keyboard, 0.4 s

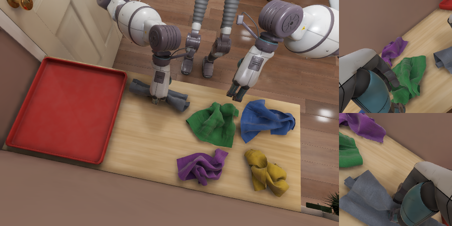R -9 739 296, 0 100 0, -26 0 -97, 0, tips 22 44 153, 30 63 155, 6 62 154. L 261 631 297, 1 100 0, 32 0 95, 38, tips 21 -29 153, 30 -87 155, 6 -87 155. Base. Camera 765, 3 96 29, 100 -3 0

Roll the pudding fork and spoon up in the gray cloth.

R> thumb 0 5 -2 index 0 -4 -2 middle 0 -2 0
